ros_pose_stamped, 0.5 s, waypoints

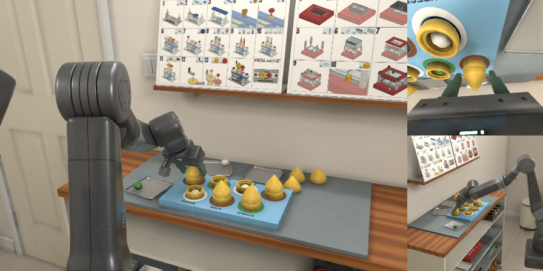R 667 -8 890, 57 -12 -81, 21 98 0, 60. Base. Camera -307 -278 1385, 91 22 -35, 22 -98 -4
pose: {position: {x: 0.6670, y: -0.0077, z: 0.8902}, orientation: {x: 0.098, y: 0.947, z: -0.032, w: 0.304}}
gripper: {position: 0.0599}
base: {forward: 0.0000, left: 0.0000, turn_left: 0.000}

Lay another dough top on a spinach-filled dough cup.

pose: {position: {x: 0.6701, y: -0.0192, z: 0.9436}, orientation: {x: 0.138, y: 0.945, z: -0.039, w: 0.294}}
